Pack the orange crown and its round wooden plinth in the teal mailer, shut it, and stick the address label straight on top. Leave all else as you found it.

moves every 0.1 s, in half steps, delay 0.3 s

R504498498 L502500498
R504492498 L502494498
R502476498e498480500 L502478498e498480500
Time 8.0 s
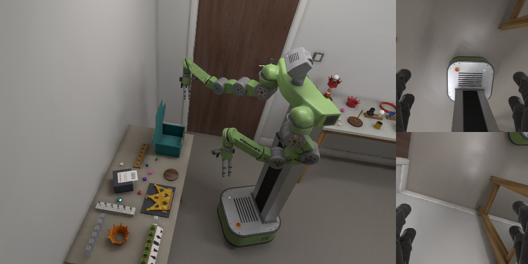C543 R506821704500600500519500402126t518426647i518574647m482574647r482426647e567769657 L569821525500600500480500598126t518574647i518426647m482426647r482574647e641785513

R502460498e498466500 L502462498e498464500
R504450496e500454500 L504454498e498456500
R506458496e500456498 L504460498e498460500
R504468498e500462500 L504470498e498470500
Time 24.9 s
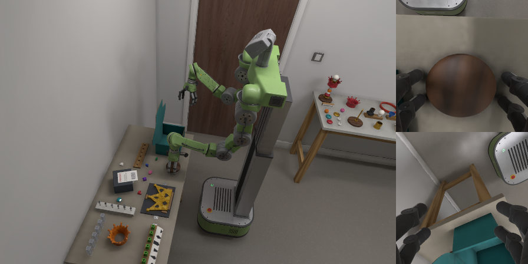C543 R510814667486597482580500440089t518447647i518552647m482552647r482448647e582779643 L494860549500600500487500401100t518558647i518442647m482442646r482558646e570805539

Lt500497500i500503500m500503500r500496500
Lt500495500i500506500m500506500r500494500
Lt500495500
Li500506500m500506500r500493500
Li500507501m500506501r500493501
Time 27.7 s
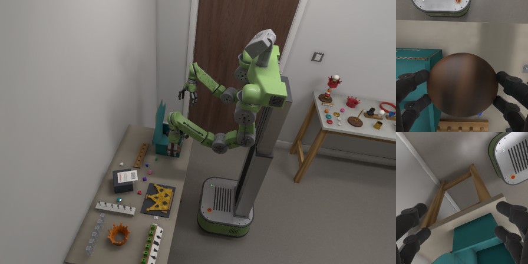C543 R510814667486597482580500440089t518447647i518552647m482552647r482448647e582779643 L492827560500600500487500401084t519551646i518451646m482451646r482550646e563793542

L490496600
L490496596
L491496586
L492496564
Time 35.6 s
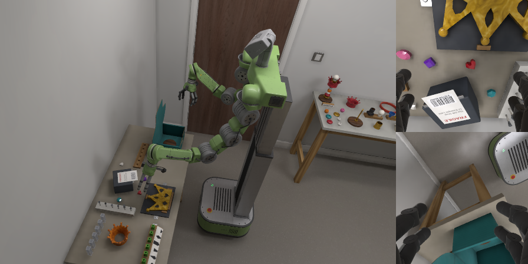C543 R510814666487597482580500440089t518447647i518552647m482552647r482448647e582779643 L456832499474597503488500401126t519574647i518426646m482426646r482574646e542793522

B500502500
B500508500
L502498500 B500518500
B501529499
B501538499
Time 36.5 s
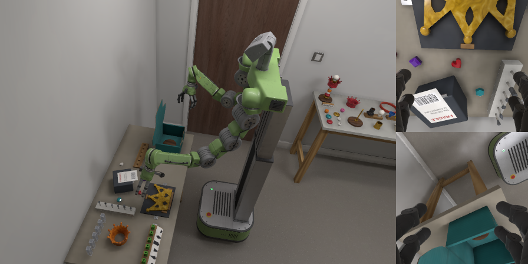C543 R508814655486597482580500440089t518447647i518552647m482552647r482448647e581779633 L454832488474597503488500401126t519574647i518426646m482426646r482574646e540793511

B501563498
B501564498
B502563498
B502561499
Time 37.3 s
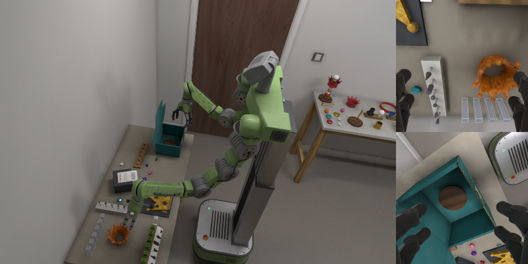C543 R501814606486597482579500439089t518447647i518552647m482552647r482448647e574779585 L445832439474597504487500401126t519574647i518426646m482426646r482574646e532793464

B500526499
B500517499
hold
hold
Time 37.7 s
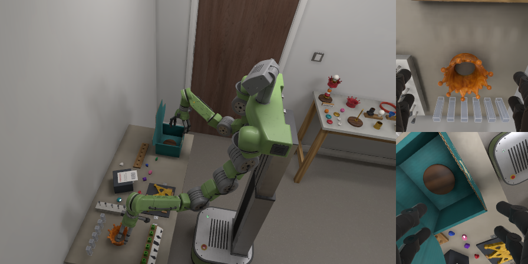C543 R499814589486597482579500439089t518447647i518552647m482552647r482448647e571779566 L442832423474597504486500401126t519574647i518426646m482426646r482574646e529793446

hold
hold
hold
hold
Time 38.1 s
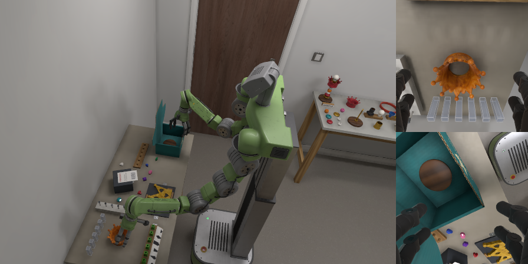C543 R499814587486597482579500439089t518447647i518552647m482552647r482448647e571779562 L442832421474597504486500401126t519574647i518426646m482426646r482574646e528793442

L498506498
L492512502
L481524509
L473536512
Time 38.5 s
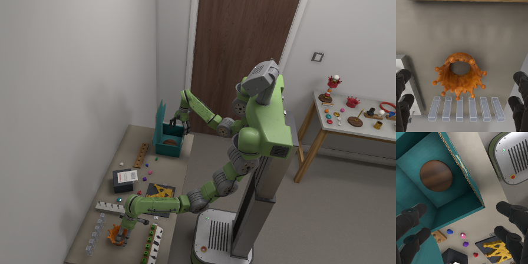C543 R499814587486597482579500439089t518447647i518552647m482552647r482448647e571779562 L442832421474597504486500401126t519574647i518426646m482426646r482574646e528793442

L471546512
L473548508
L478550505
L482550503
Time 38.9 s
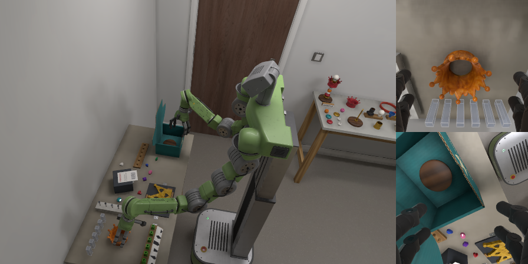C543 R499814587486597482579500439089t518447647i518552647m482552647r482448647e571779562 L437838422475597504486500401126t519574647i518426646m482426646r482574646e526792442

L486548503
L490544503
L494534504
L496518502
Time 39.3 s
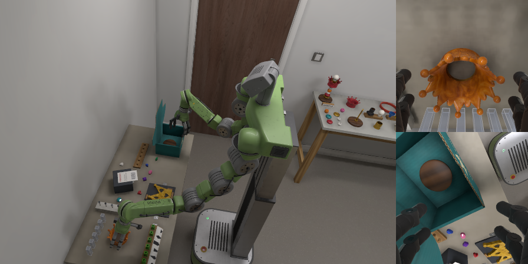C543 R499814587486597482579500439089t518447647i518552647m482552647r482448647e571779562 L432849423475597504486500401126t519574647i518426646m482426646r482574646e523791442

L500508500
hold
hold
hold
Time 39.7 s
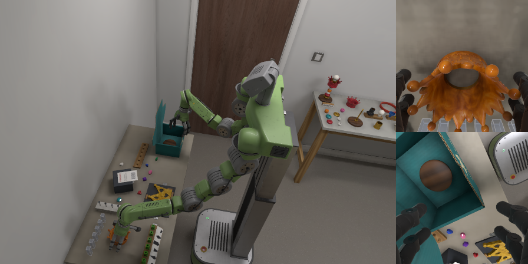C543 R499814587486597482579500439089t518447647i518552647m482552647r482448647e571779562 L431855424475597504486500401126t519574647i518426646m482426646r482574646e521790442

hold
Lt500497500i500504500m500503500r500496500
Lt500495500i500506500m500506500r500494500
Lt500495500
Lt500496500i500505500m500505500r500495500
Lt500497500i500505500m500505500r500495500
Lt500497500i500505500m500505500r500495500
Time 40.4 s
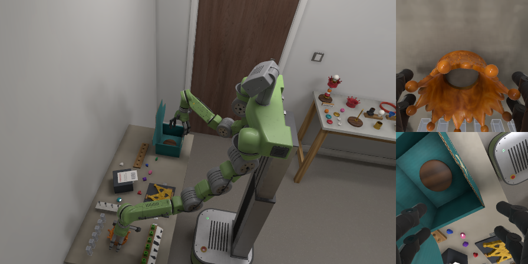C543 R499814587486597482579500439089t518447647i518552647m482552647r482448647e571779562 L430855424474597504486500401123t519570647i518431647m482431647r482569647e521790442

Lt500497500i500505500m500505500r500495500
Lt500497500i500505500m500499500r500500501
Lt500497500i500505500r500501500
Lt500496500i500505500
Lt500496500i500505500
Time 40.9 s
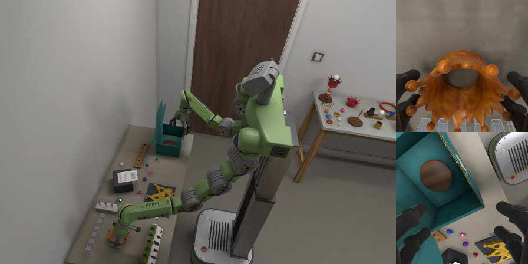C543 R499814587486597482579500439089t518447647i518552647m482552647r482448647e571779562 L430855424474597504486500401111t519565647i518438647m482437646r482563646e521790442

Lt500496500i500505500
Lt500501500i500505500
Lt500503500i500505500
Li500505500
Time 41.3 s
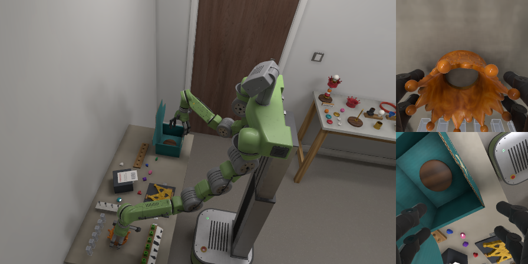C543 R499814587486597482579500439089t518447647i518552647m482552647r482448647e571779562 L430855423474597504486500401101t519561647i518444647m482434646r482564647e521790442

Li500505500
Li500505500
Li500505500
Li500501500
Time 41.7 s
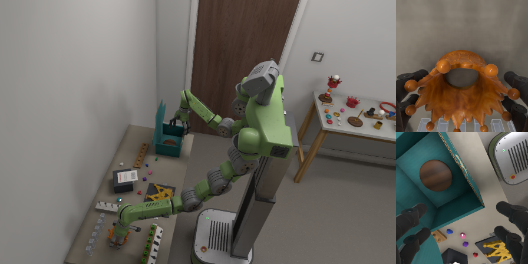C543 R499814587486597482579500439089t518447647i518552647m482552647r482448647e571779562 L430855424474597504486500401097t519562647i518450646m482434646r482564646e521790442

Lt500494500i500505500m500507501r500493501
Lt500490501i500510500m500513502r500487502
Lt500488501i500515499m500516503r500484502
L502496502i500516499
L502486502t500493501i500517499
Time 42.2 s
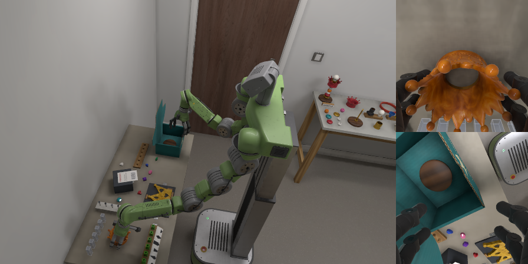C543 R499814587486597482579500439089t518447647i518552647m482552647r482448647e571779562 L430855423474597504486500401091t519560647i518454646m482437647r482562647e521790442

L502472500i500515499
L502444500i500514499
L504424502
L505414510
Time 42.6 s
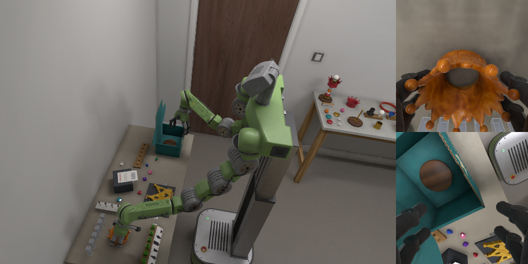C543 R499814587486597482579500439089t518447647i518552647m482552647r482448647e571779562 L430854424474597504486500401087t519557647i518454647m482440647r482558647e521790442

L511420521
L522436541
L530450560
L539468582
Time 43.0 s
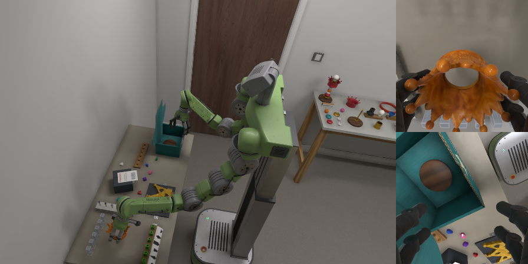C543 R499814587486597482579500439089t518447647i518552647m482552647r482448647e571779562 L431839425474596503486500401087t519557647i518454647m482440647r482557647e521789442

L544478595
L550484603
L552486605
L550488605
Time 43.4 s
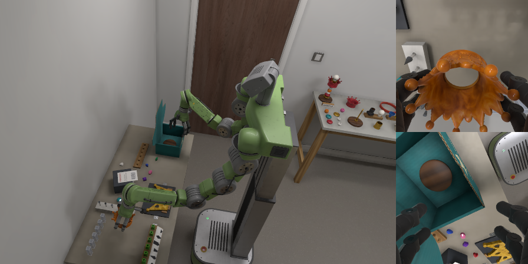C543 R499814587486597482579500439089t518447647i518552647m482552647r482448647e571779562 L437831438474596503486500401087t519557647i518454647m482440647r482557647e525792447

L550488603
L550486603
L550486603
L550486603
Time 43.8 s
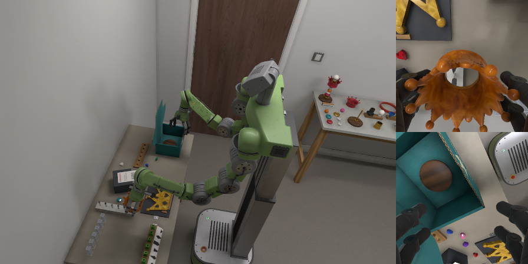C543 R499814587486597482579500439089t518447647i518552647m482552647r482448647e571779562 L447828459474596503486499401087t519557647i518454647m482440647r482557647e534796455

L550488603
L550486603
L550486603
L550486601
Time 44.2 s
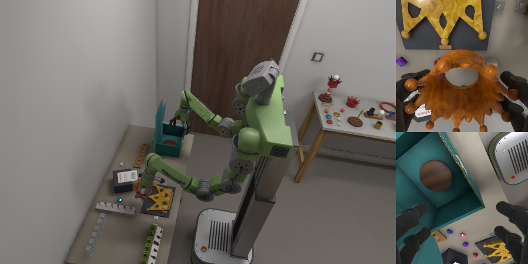C543 R499814587486597482579500439089t518447647i518552647m482552647r482448647e571779562 L456825480474597503486499401087t519557647i518454647m482440647r482557647e540798462

L548488599
L546488595
L545488589
L534490568
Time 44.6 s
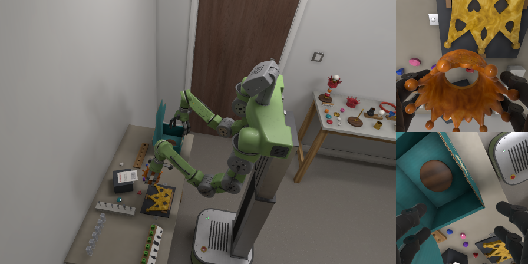C543 R499814587486597482579500439089t518447647i518552647m482552647r482448647e571779562 L466823502474597503486499401087t519557647i518454647m482440647r482557647e544798469

L521492543
L511494519
Lm500510502r500490502
hold
